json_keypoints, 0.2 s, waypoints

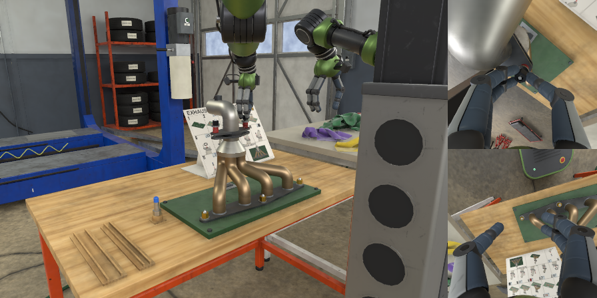R 290 -301 321, 0 1 -100, 18 98 1, 62, tips 0 -40 145, 12 39 146, -12 39 147. L 534 -192 278, -10 17 -98, 49 -85 -20, 10, tips 0 13 145, 12 -13 147, -12 -15 146. Base. Camera -313 571 453, 76 -60 -25, -62 -78 -1
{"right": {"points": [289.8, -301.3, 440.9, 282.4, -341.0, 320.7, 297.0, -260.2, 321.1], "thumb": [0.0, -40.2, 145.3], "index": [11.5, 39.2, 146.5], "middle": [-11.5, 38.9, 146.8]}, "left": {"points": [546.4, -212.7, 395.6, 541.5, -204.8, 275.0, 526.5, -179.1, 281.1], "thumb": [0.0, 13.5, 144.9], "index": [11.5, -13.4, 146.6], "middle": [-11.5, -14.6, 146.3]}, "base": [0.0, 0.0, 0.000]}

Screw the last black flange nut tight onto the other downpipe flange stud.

{"right": {"points": [289.7, -301.0, 441.1, 282.2, -341.0, 320.9, 296.8, -259.9, 321.3], "thumb": [0.0, -40.5, 145.3], "index": [11.5, 39.0, 146.8]}, "left": {"points": [538.6, -216.4, 395.6, 534.9, -202.4, 276.1, 530.4, -183.3, 280.1], "thumb": [0.0, 0.3, 139.5], "index": [11.5, -3.2, 142.1], "middle": [-11.5, -3.5, 142.6]}, "base": [0.2, 0.0, 0.000]}
